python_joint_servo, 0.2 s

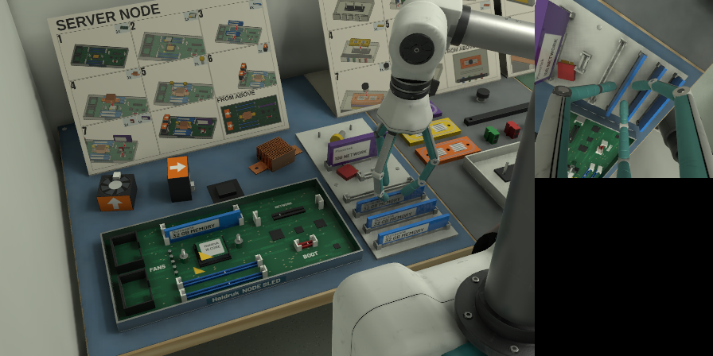R joints 89 56 -78 112 -91 97 56, 463 -192 890, 0 1 -100, -100 -1 0, 31, tips 0 -21 200, 19 11 200, -19 11 199. Torso joints 274. Camera -167 242 1575, 71 -23 -66, -33 -94 -2
arm.servo_j([1.549, 0.971, -1.356, 1.961, -1.592, 1.696, 0.970])
arm.gripper.move(0.031)
arm.move_thumb(0.000, -0.021, 0.200)
arm.move_index(0.019, 0.011, 0.200)
arm.move_middle(-0.019, 0.011, 0.199)
torso.move(0.274)

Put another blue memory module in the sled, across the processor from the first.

arm.servo_j([1.543, 0.976, -1.389, 1.966, -1.608, 1.662, 0.971])
arm.move_thumb(0.000, -0.022, 0.200)
arm.move_index(0.019, 0.011, 0.199)
arm.move_middle(-0.019, 0.011, 0.200)
